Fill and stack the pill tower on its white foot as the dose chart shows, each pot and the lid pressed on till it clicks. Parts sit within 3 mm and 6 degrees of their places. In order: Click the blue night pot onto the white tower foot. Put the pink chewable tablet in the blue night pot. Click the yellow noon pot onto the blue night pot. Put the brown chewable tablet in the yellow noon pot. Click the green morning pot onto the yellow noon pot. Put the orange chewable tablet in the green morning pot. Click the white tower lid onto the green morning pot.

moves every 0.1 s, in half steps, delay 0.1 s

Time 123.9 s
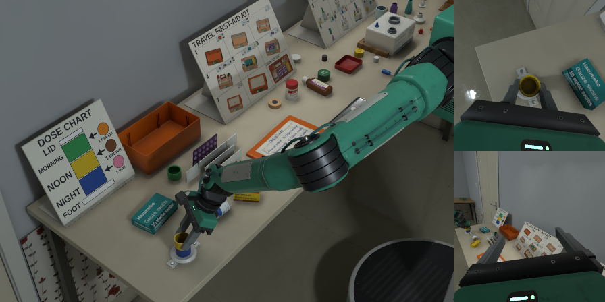C540 R612702701400506494493467594110e727769710 L465811527450585483467500594041e544705485

L503526498
L502516499
L502508499
L503506500502500499500
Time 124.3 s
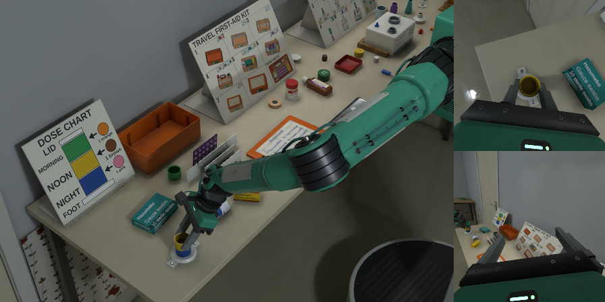C540 R613703702400506494493467594110e727770710 L465811527450585483467500594041e543705486

hold
hold
hold
L502498499500500500500
hold
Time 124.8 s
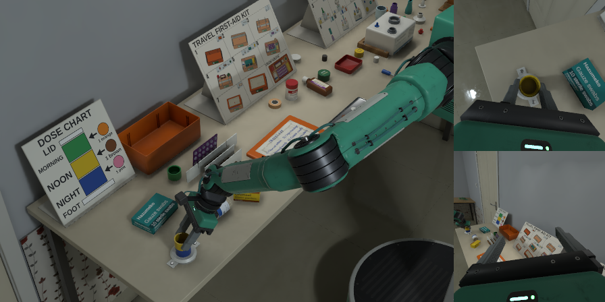C540 R612702702400507494493467594110e727770710 L465811527450585483467500594041e544705485

hold
hold
L502498499500500500517
hold
hold
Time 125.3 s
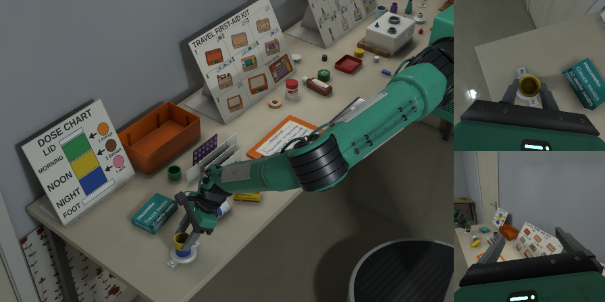C540 R612702701400507494493467594110e727769710 L465811526450585483467500594056e544705485

hold
hold
L508486504
L516472508500502500500
L534460530500508500500
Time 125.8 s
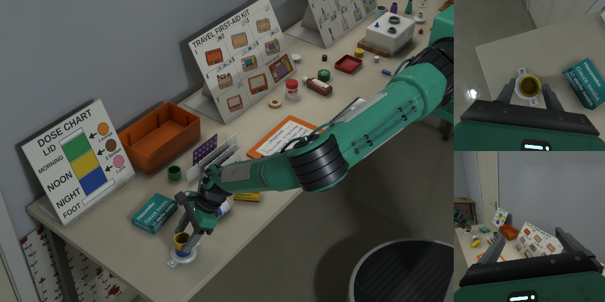C540 R612702701400507494493467594110e727769710 L466810527450585483467500594058e544704485

L554454558500516500500
L570468580500522500500
L576490593500526500471
L581504599500530500500
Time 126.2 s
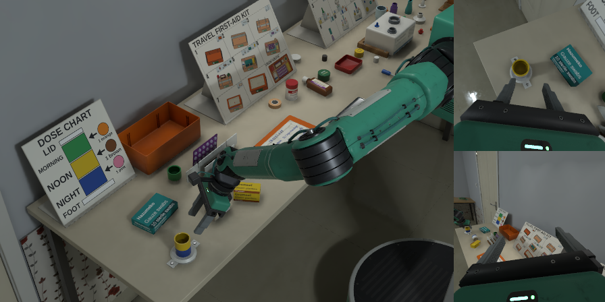C540 R612702701400507494493467594110e727769710 L474803536449585487475500597058e545699483

L584506600500530500500
L588506599502532499500
L588506599500534497500
L587506598499534498500
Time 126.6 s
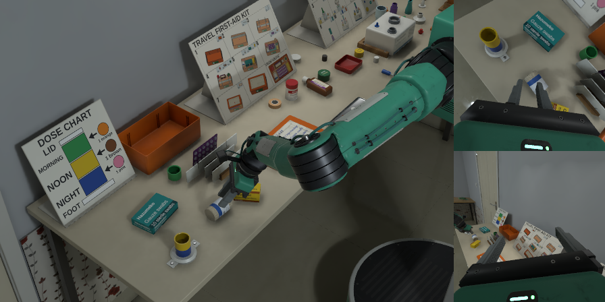C540 R612702701400507494493467594110e727770710 L494804560448585500500500600029e543705486

L587506600500536500500
L587508600500538500500
L588508599500538500500
L588506599502538499500e485570545
